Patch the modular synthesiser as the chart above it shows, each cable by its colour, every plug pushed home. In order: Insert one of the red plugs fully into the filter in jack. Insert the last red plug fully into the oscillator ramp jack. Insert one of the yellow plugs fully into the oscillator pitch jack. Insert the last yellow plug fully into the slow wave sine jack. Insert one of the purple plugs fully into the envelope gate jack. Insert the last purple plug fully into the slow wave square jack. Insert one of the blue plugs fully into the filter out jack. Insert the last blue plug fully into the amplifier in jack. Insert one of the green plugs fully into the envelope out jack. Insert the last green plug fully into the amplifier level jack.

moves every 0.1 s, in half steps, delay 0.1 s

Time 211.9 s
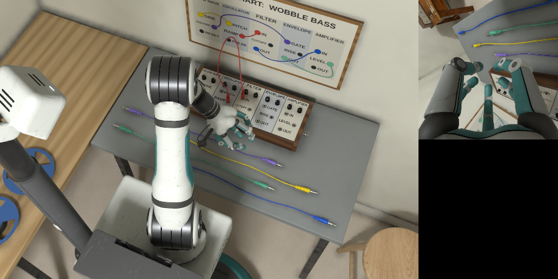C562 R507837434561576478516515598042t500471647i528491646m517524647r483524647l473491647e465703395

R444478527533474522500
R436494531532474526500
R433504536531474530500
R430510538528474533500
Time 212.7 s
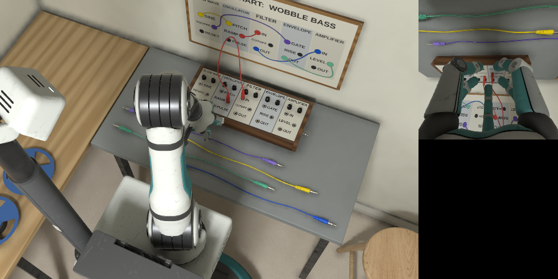C562 R478838450522592531484472595042t500471647i528491646m517524647r483524647l473491647e462693377

R489504507504494507500
R492502506504496507500
R490502505504498507500
R488502505504498507500
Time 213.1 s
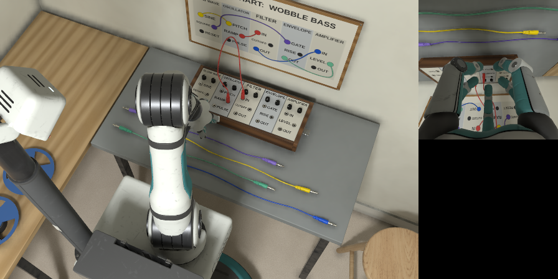C562 R475839453515593535482468593042t500471647i528491646m517524647r483524647l473491647e463693378

R488502505504496507500
R491502503502496507500
R491504503502496507500
R489502507505496506500
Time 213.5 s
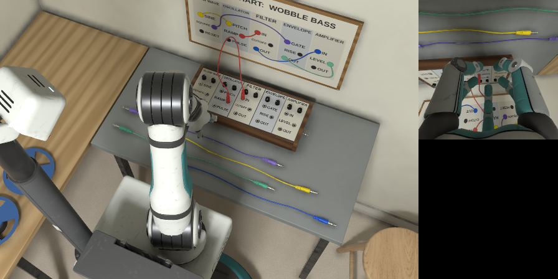C562 R472840454509592537481465592042t500471647i528491646m517524647r483524647l473491647e463694379

R489502507505496506500
R488502505504496507500
R482506505503494511500
R459514519505490525500
